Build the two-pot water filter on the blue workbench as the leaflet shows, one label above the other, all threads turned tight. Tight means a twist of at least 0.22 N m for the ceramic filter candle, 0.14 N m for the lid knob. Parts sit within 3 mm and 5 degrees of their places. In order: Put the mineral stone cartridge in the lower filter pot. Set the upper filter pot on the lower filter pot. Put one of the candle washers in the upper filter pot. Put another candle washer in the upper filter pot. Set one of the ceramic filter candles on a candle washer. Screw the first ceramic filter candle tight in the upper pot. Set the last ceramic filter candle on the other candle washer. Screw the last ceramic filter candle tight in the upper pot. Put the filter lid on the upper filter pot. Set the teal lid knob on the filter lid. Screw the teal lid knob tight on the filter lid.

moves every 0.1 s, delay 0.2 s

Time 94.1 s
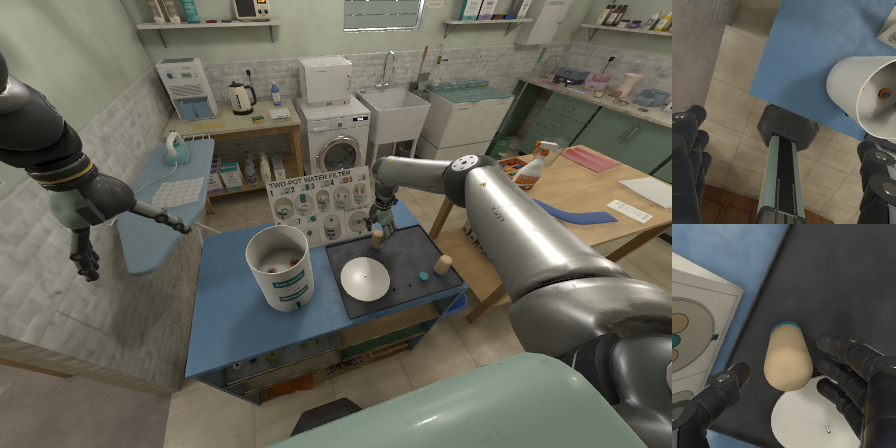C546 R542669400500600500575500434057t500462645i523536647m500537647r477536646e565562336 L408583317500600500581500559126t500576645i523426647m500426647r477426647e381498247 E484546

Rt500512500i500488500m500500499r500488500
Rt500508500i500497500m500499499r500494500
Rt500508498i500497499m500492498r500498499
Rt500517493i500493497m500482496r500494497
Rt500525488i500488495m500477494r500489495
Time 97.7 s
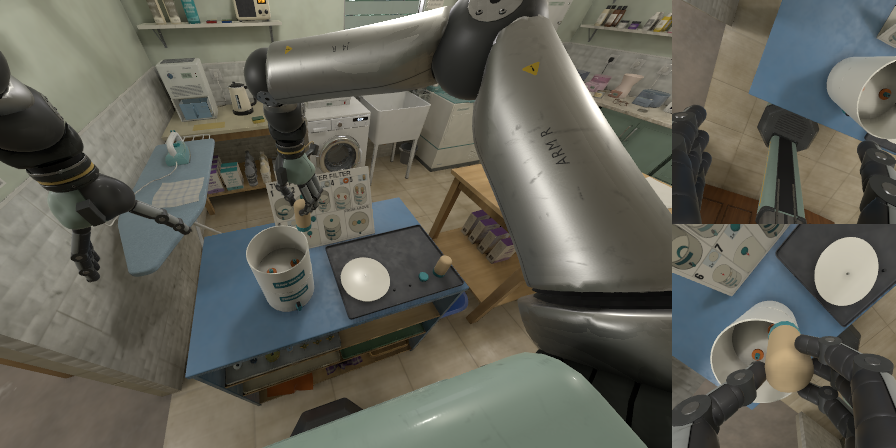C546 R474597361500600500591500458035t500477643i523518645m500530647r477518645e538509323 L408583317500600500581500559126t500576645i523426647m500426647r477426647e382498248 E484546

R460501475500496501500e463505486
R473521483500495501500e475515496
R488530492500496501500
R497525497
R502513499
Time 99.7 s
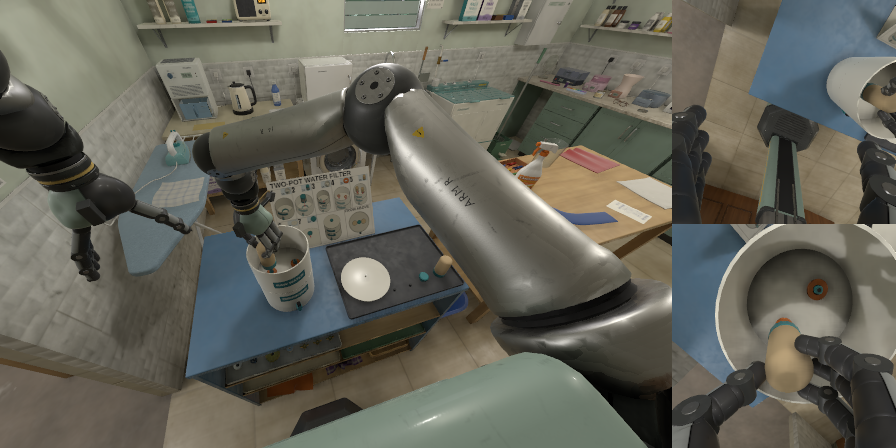C546 R449626348500600499595500468035t500477643i523518645m500530647r477518645e516527323 L408583317500600500581500559126t500576645i523426647m500426647r477426647e382498248 E484546

R502507498
R502504499
hold
hold
hold
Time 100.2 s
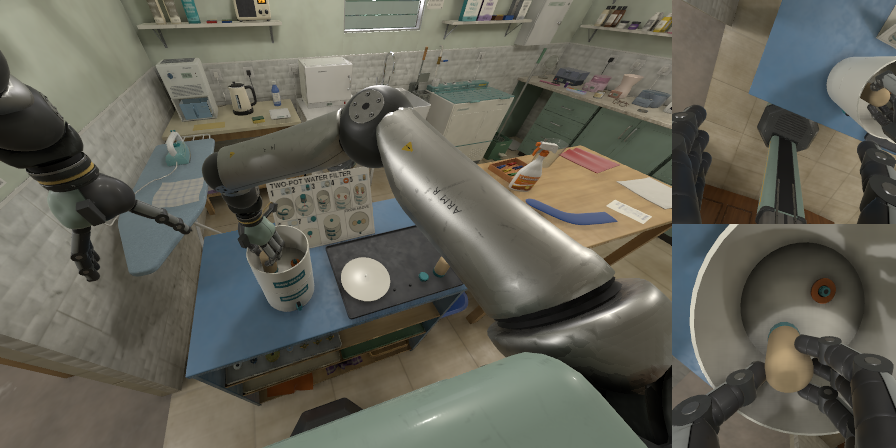C546 R448634348500600500595500468035t500477644i523517645m500530647r477518645e515532324 L409583317500600500581500559126t500576645i523426647m500426647r477426647e382498248 E484546

R503498499500502500500
R503499499500511501500i500492497m500472490r500491497
R502499499501520501500
R502500499501525501500
R502501499500526501500
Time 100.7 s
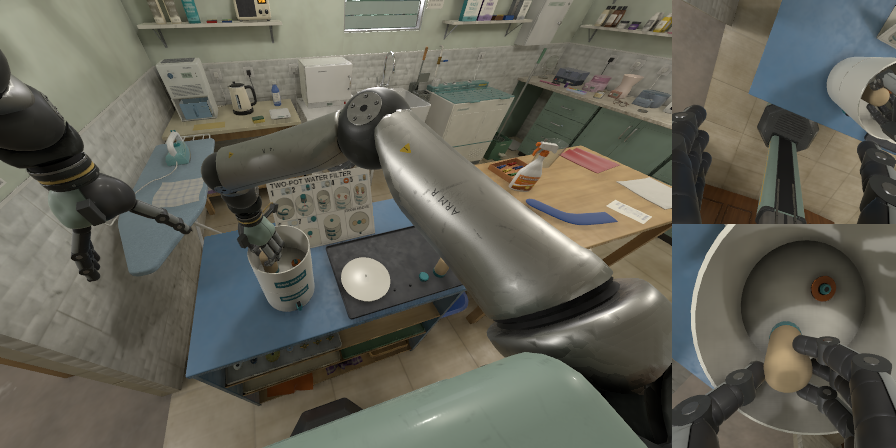C546 R449634348500600500592500462035t500476644i523516645m500529647r477517645e515532324 L409583317500600500581500559126t500576645i523426647m500426647r477426647e382498248 E484546

R502501499500525500500
R502500498500523500500
R502500498500514501500
R502500498500505501500
hold
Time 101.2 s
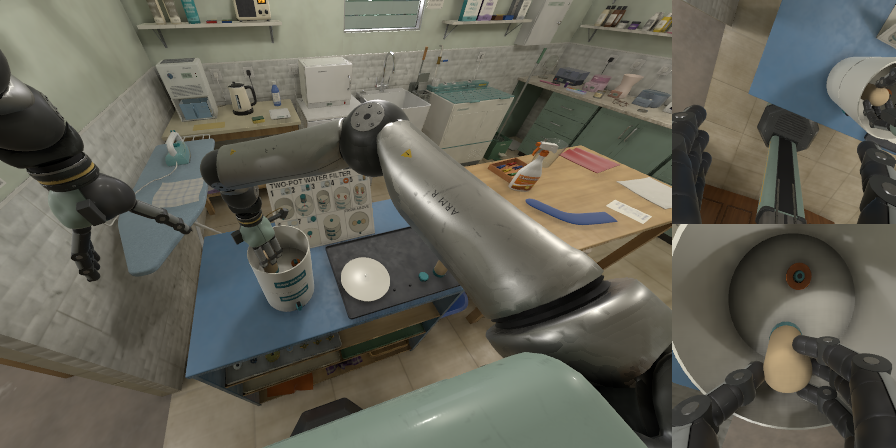C546 R449634348501600500565500424035t500476644i523516645m500529647r477517645e515536325 L409583317500600500581500559126t500576645i523426647m500426647r477426647e382498248 E484546

hold
R502499499t500521492i500494498m500479494r500494498
Rt500507498i500498499m500493498r500498499
Rt500499500i500501500m500500501r500501500
Rm500501500
Ri500501500r500501500
Rt500500499i500501500m500501500r500501500
Rt500498500i500503500m500502500r500503500
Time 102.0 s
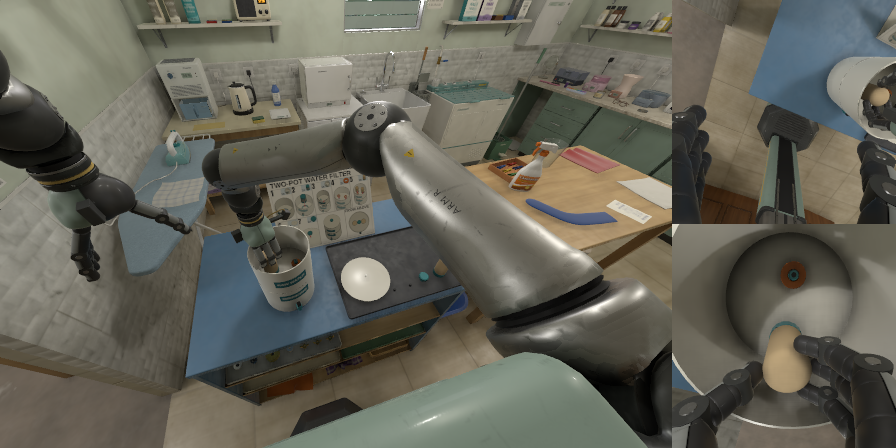C546 R449634348500600500562500422040t500474644i523517645m500531647r477518645e516537326 L409583317500600500581500559126t500576645i523426647m500426647r477426647e382498248 E484546

Rt500498500i500504500m500503500r500504500
Rt500498500m500502500r500504500
Rt500499500m500500499
R501498499i500503501m500498500r500504501
R501494498i500505501m500497499r500505501
R501488498t500499500i500506501m500497500r500505501
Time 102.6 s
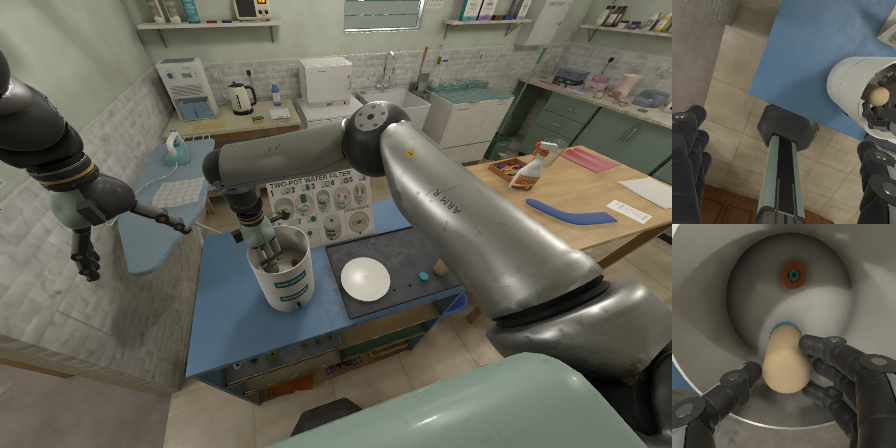C546 R449634348500600500562500422044t500471644i523522645m500533647r477522645e516537326 L408583317500600500581500559126t500576645i523426647m500426647r477426647e382498248 E484546

R501483498t500499501m500497500r500503501
R502481498i500503501r500502501
R502487499t500499501
hold
hold
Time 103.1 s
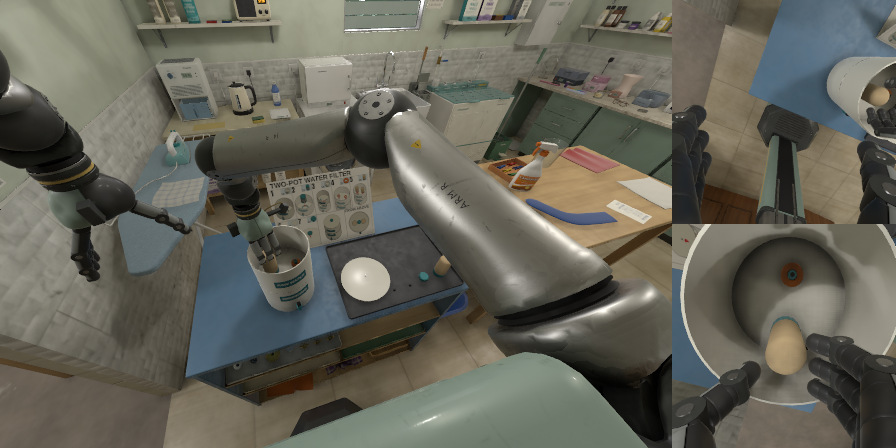C546 R449627348500600500562500422041t500470645i523528646m500529647r477528646e517533325 L408583317500600500581500559126t500576645i523426647m500426647r477426647e382498248 E484546

hold
hold
hold
R503500499
hold
hold
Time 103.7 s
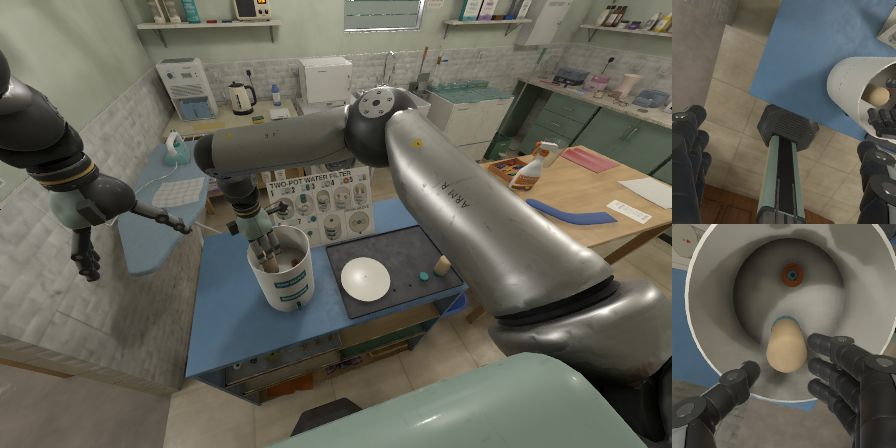C546 R449627348500600500562500422041t500470645i523529647m500529647r477528647e517532325 L408583317500600500581500559126t500576645i523426647m500426647r477426647e382498248 E484546

R502499499
hold
R502499499500497500500t500502500i500498500m500498500r500498500
R502501498500480500500t500506500i500495500m500495500r500495500
R502502497500461500500i500495500
R503501498500452500500t500505500i500495500m500495500r500495500
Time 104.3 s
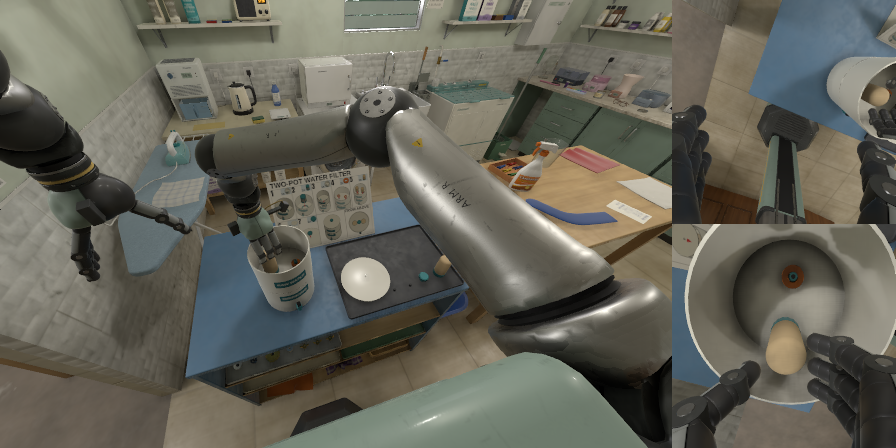C546 R449627348500600500566500425039t500471645i523528647m500528647r477527647e517532325 L408583317500600500581500559126t500576645i523426647m500426647r477426647e382498248 E484546

R502500499500451500500t500504500i500495500m500495500r500496500
R502499499500451500500t500507498i500497499m500497499r500497499
R502498500500451500500t500502500i500499500m500499500r500499500
R502499499500452500500t500503499i500498500m500499500r500498500e495494495
R501500499500452500500t500509497i500495499m500495499r500495499e496499497
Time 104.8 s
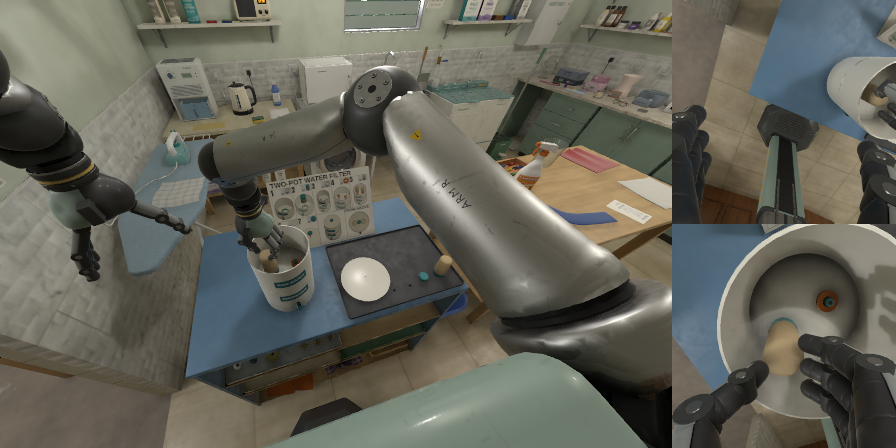C546 R449628348500600500600500506025t500479644i523521646m500521646r477521646e516527323 L408583317500600500581500559126t500576645i523426647m500426647r477426647e382498248 E484546

R501499499500451500500t500500501i500500501m500500501r500501500e496500498
R502499499500451500500t500497501i500501500m500500501r500501500e497501499
R502501499500452500500r500502501
R502503499500455500500i500501500
R502502499500472500500
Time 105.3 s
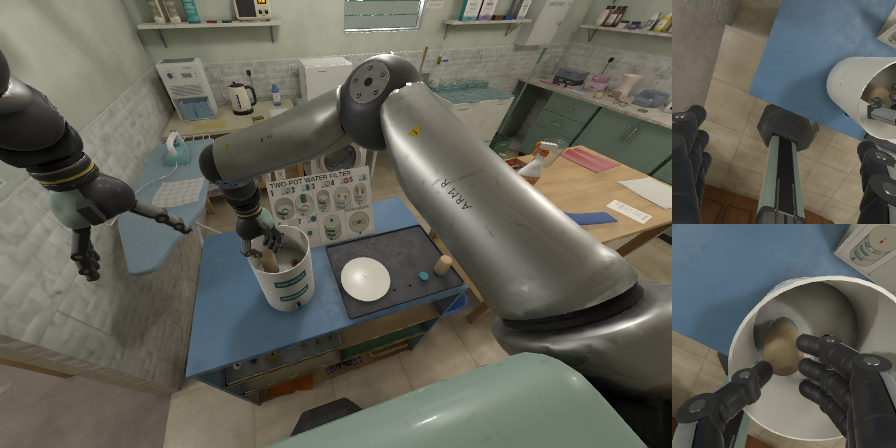C546 R449628348500600500555500583022t500480644i523520646m500520647r477520646e515524321 L408583317500600500581500559126t500576645i523426647m500426647r477426647e382498248 E484546

hold
R501499499500499500500
hold
R502500500500501500500t500501500i500498500m500498500r500498500
R502502499500508500500t500502500i500499500m500498500
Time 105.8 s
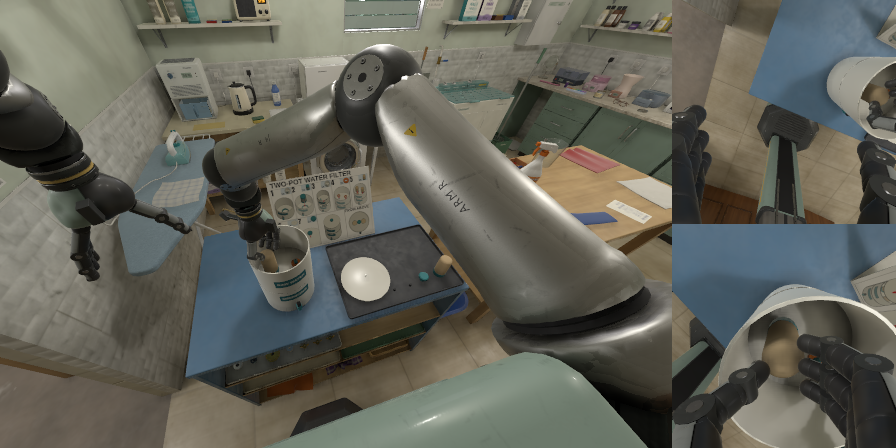C546 R449629348500600500524500597024t500478645i523520647m500520647r477521647e514521319 L408583317500600500581500559126t500576645i523426647m500426647r477426647e382498248 E484546

R502503499500517500500t500507498i500496499m500495499r500496499
R501504499500529501500t500501500i500499500m500499500r500499500
R502504499500539501500t500503499i500498499m500497499r500498499
R502505499500545500500t500503499m500496499
R501504499500545500500
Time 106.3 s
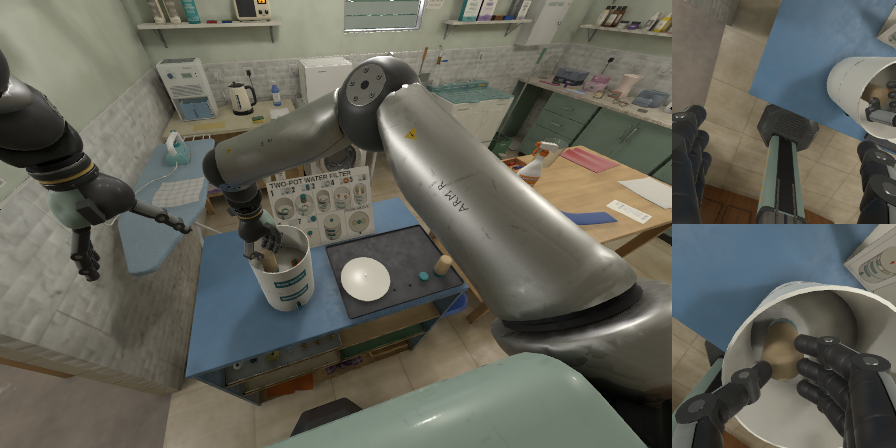C546 R449630348500600500554500584020t500481644i523518646m500519647r477518646e514524321 L408583318500600500581500559126t500576645i523426647m500426647r477426647e382498248 E484546

R501504499500546500500r500499500
R501504499500545500500
R501504499500546500500
R501504499500546500500
R502504499501546500500
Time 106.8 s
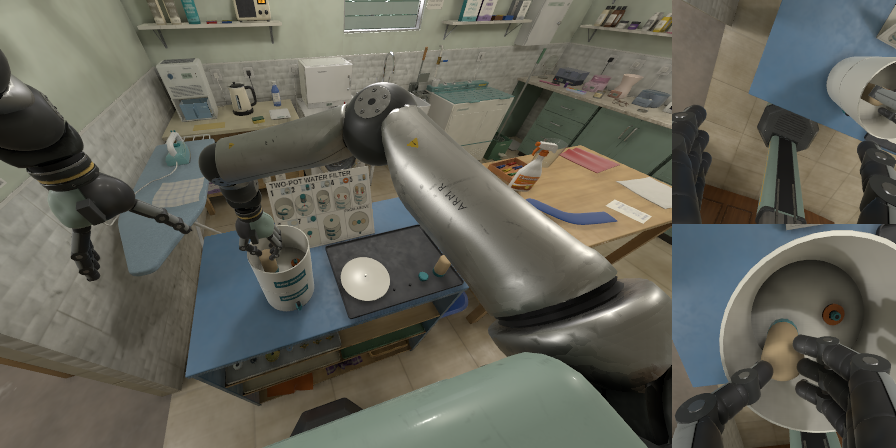C546 R449630348500600500599500514020t500481644i523517645m500519647r477516646e516531325 L408583318500600500581500559126t500576645i523426647m500426647r477426647e382498248 E484546

R502504499501545500500
R502504500500545501500
R502504500500545501500
R502504499501546500500
R501504500501546500500
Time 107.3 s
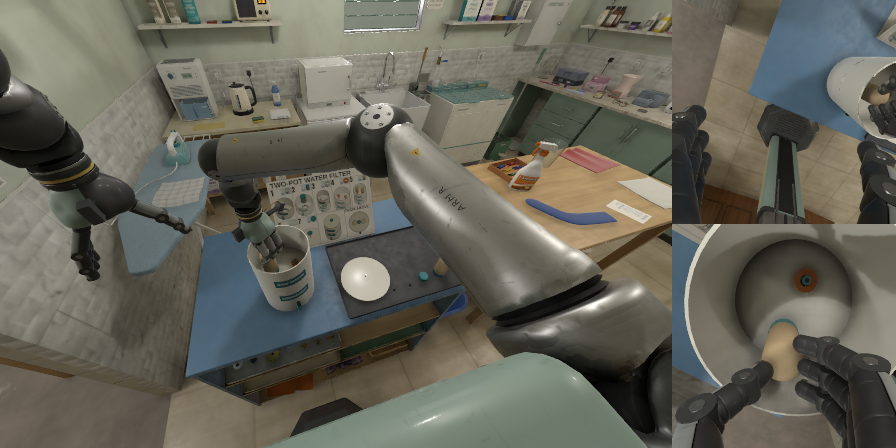C546 R449630348500600500576500435020t500482644i523517645m500519647r477516646e517538327 L408583318500600500581500559126t500576645i523426647m500426647r477426647e382498248 E484546

R501504500501546500500
R502504500501546501500
R502504500501545501500
R502504500500546500500
R502504500500546500500
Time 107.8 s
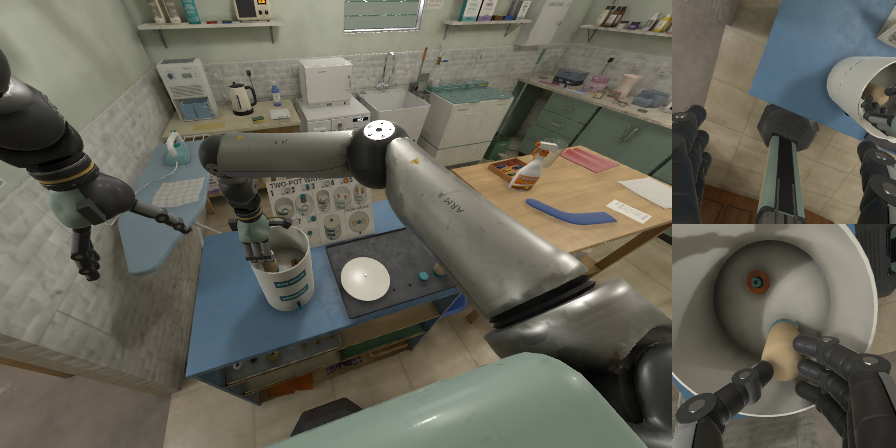C546 R449630348500600500500500400020t500482644i523517645m500519646r477516646e518544328 L408583318500600500581500559126t500576645i523426647m500426647r477426647e382498248 E484546

R502504500501546500500
R502504500501546500500
R502504500501546500500
R503504500501546500500
R503504500500545500500
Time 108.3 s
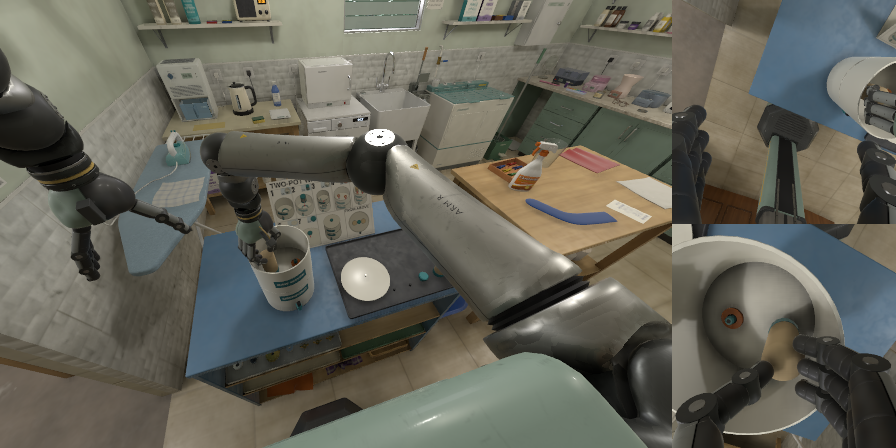C546 R449630348500600500424500435020t500482644i523517645m500519646r477516646e518547329 L408583318500600500581500559126t500576645i523426647m500426647r477426647e382498248 E484546

R503504500500545500500
R503504499501546500500
R503503499501546500500
R503504499500545500500
R503504499500545500500
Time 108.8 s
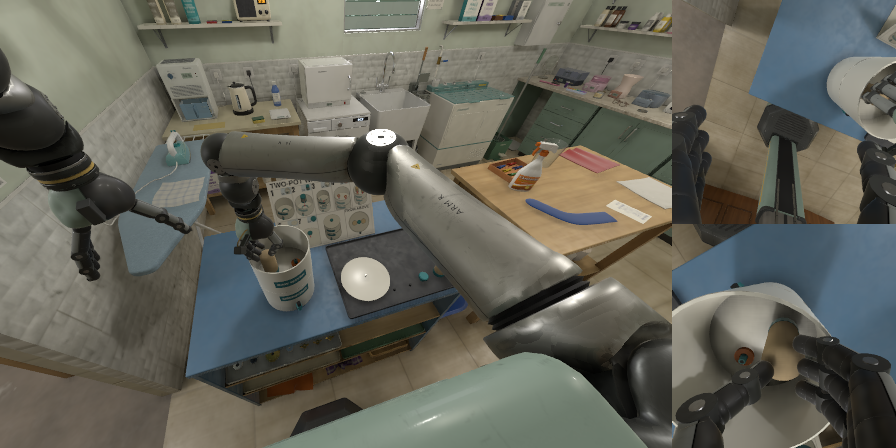C546 R449630348500600501401499515020t500482644i523517645m500519647r477516646e519547329 L408583318500600500581500559126t500576645i523426647m500426647r477426647e382498248 E484546

R503504499500546500500
R503504499500544500500
R503504499500530500500
hold
hold
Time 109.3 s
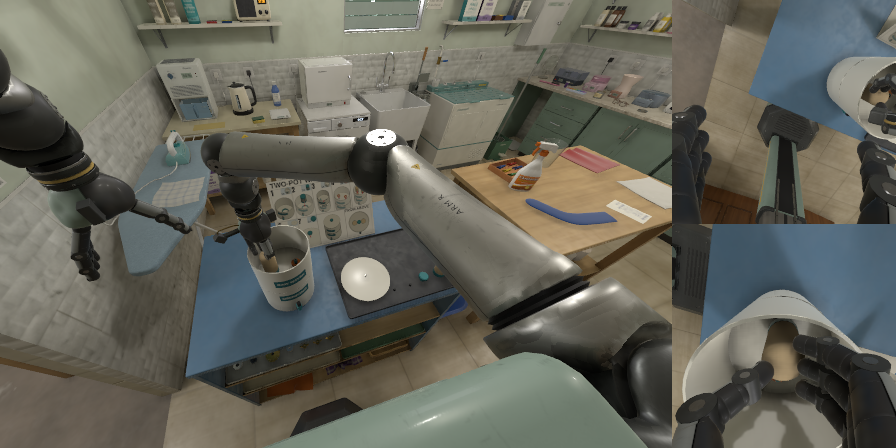C546 R449630348500600501443499582020t500482644i523517645m500519647r477516646e519547329 L408583318500600500581500559126t500576645i523426647m500426647r477426647e382498248 E484546

hold
R502494499m500496499
R502490499499497499500t500499500i500501500m500498499r500502500e497481496
R501492499500478500500t500496501i500503501m500502500r500504501e495468493
R502496498500457500500t500495502i500504502m500504501r500504501e494470492
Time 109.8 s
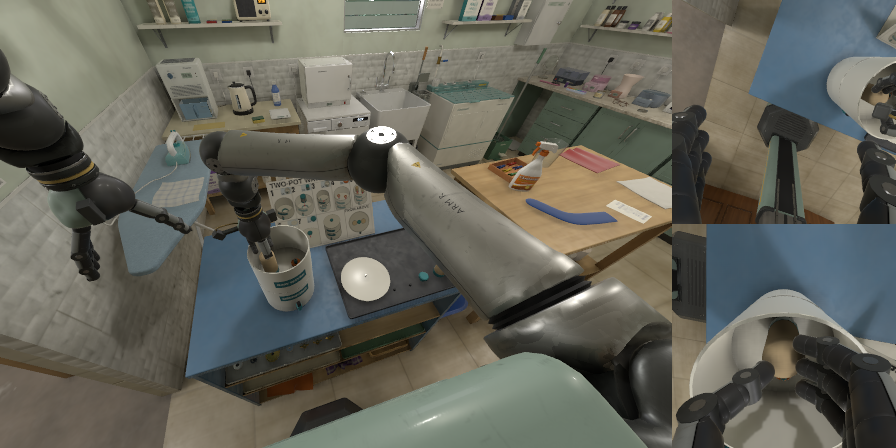C546 R449628348500600500447500585016t500483643i523517645m500517646r477516646e519546328 L408583318500600500581500559126t500576645i523426647m500426647r477426647e382498248 E484546

R503497498500448499500i500503501e495480493
R502498499499447500500
R502500500499446500500r500501500
R502500500500446500500t500499500e495485493
R501499499500446500500
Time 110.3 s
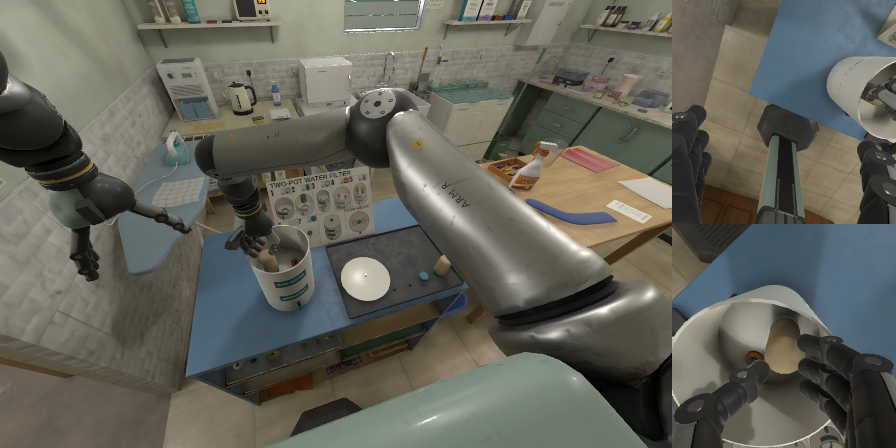C546 R449627348500600500401500516024t500478645i523520647m500520647r477520647e517533326 L408583317500600500581500559126t500576645i523426647m500426647r477426647e382498248 E484546

R501498499500446500500
R502499499499447500500
R502499499500446500500e496495496
R502499499500447500500e497499498
R502499500500446500500e496500498
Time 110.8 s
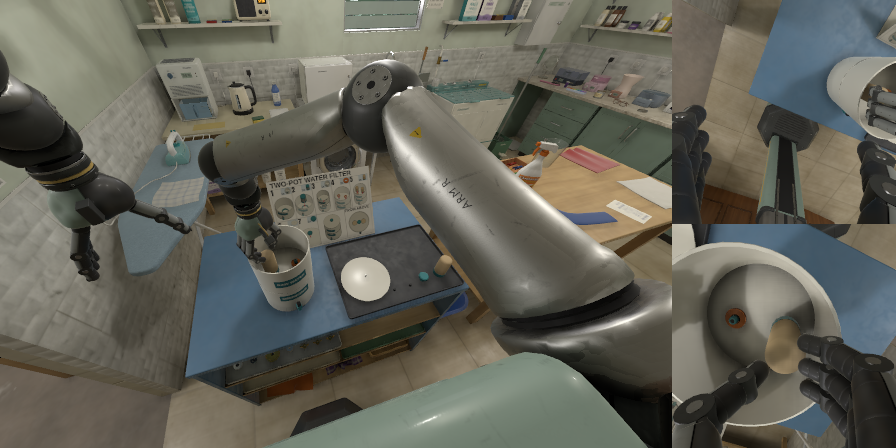C546 R449627348500600500435500424025t500478645i523520647m500520647r477521647e515525322 L408583317500600500581500559126t500576645i523426647m500426647r477426647e382498248 E484546

R501499499500445500500e496502499
R502500498500447499500e497504500
R502500499500446499500e497504500
R501499499500446500500e497501499
R501499499499446500500e498501499
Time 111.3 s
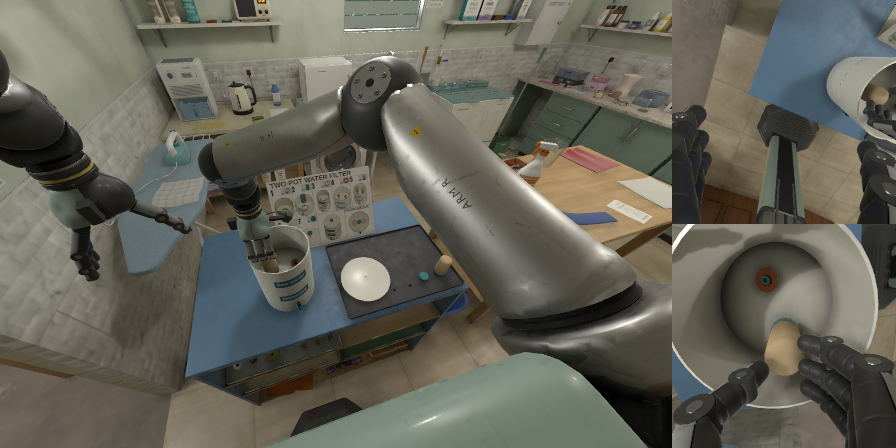C546 R449628348501600500531500405025t500478645i523520647m500520647r477521647e515524321 L408583317500600500581500559126t500576645i523426647m500426647r477426647e382498248 E484546

R502499499499446500500e498501499
R502499499500446500500e498503500
R502499499500445500500e499504501
R502500499500446500500e497501499
R501499499500447500500e497502499
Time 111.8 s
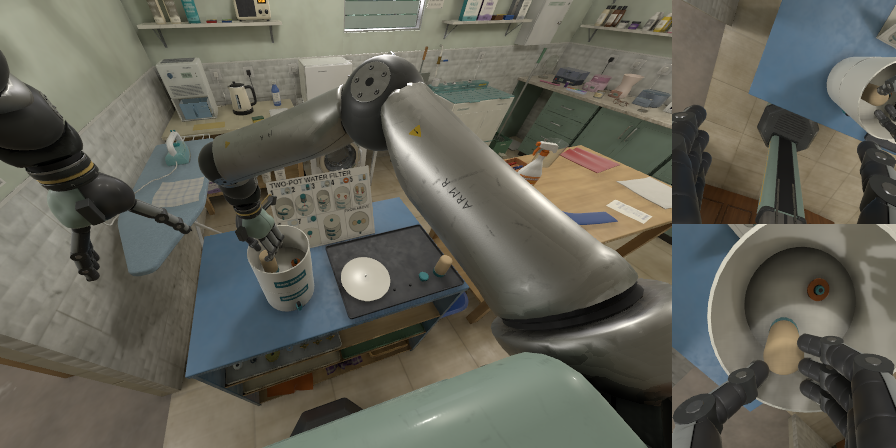C546 R449627348500600500598500478025t500478645i523520647m500520647r477521647e515524321 L408583317500600500581500559126t500576645i523426647m500426647r477426647e382498248 E484546

R502499499500446500500e497503500
R502500499500447500500e498502500
R502501499500447500500
R502503499500449499500e493498495
R501502499500468500500
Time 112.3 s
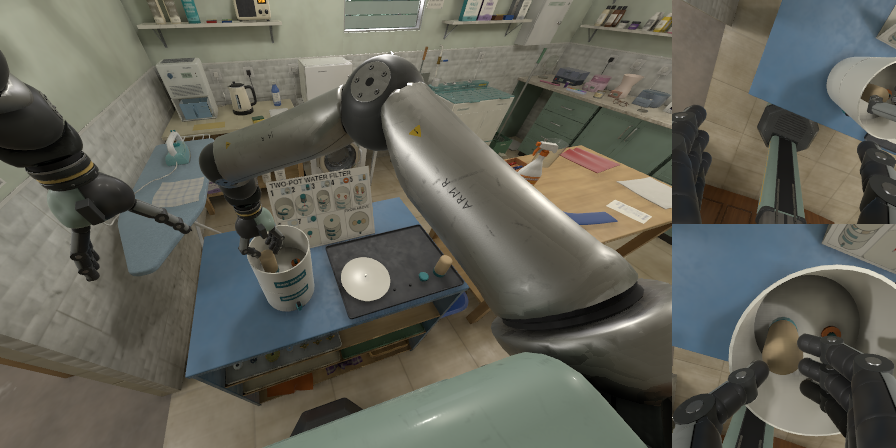C546 R449628348500600500570500572025t500478645i523520647m500520647r477521647e515524321 L408583317500600500581500559126t500576645i523426647m500426647r477426647e382498248 E484546

R501500499
R502499499500499500500
hold
R502499499500501500500t500502500i500498500m500498500r500498500
R502501499500508500500t500503499
R501503499500517500500t500508498i500496499m500496499r500496499
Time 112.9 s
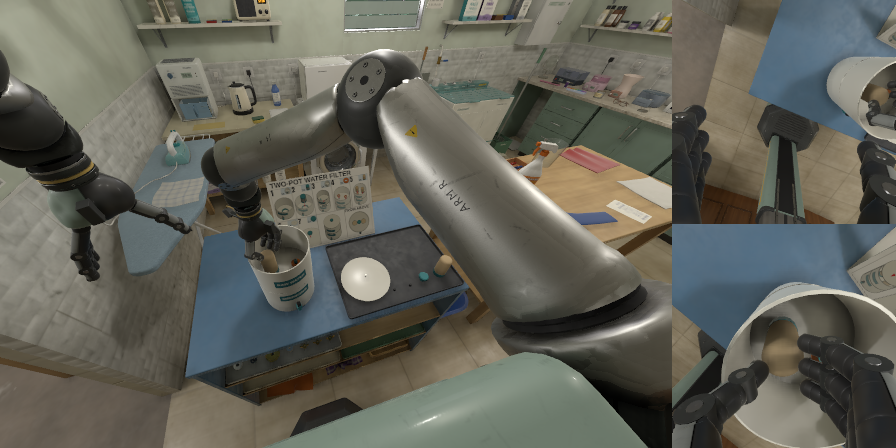C546 R449629348500600500538500593025t500478645i523520647m500520647r477521647e514522320 L408583317500600500581500559126t500576645i523426647m500426647r477426647e382498248 E484546

R501504499500529501500t500502500i500499500m500499500r500499500
R502505499501538501500r500499500
R502505499500543500500t500498501
R502505499500544500500t500498501
R502504499500545500500t500497501
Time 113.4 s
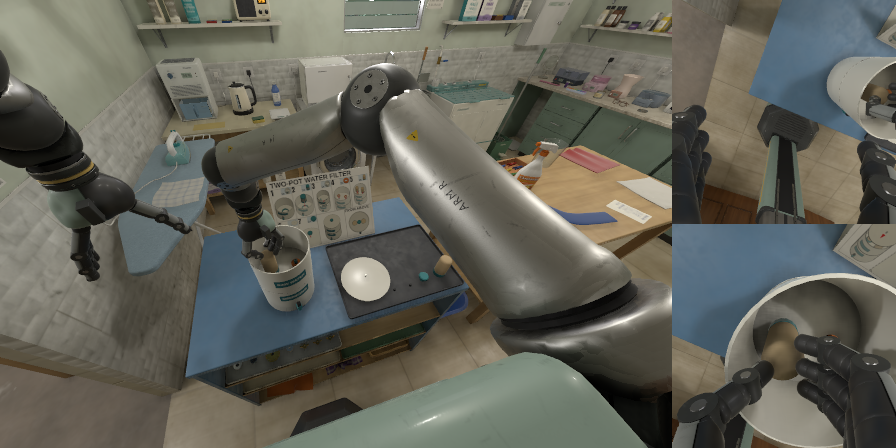C546 R449630348500600500572500570018t500482644i523518646m500518646r477518647e515526322 L408583317500600500581500559126t500576645i523426647m500426647r477426647e382498248 E484546

R502504499500545500500
R501504499500544500500
R501504499500544500500t500496501
R501504499501544500500t500496502m500499500
R501504499501544500500
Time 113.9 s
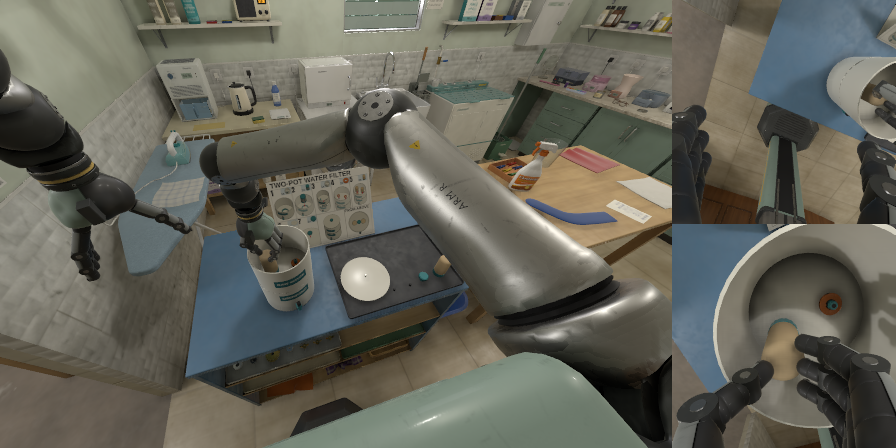C546 R449630348500600500600500493019t500482644i523518647m500519647r477518647e517534326 L408583318500600500581500559126t500576645i523426647m500426647r477426647e382498248 E484546

R501504500500544500500t500496502
R502504500500544500500t500495502
R502504500500544500500m500498500
R502504500500545500500
R502504500500544500500
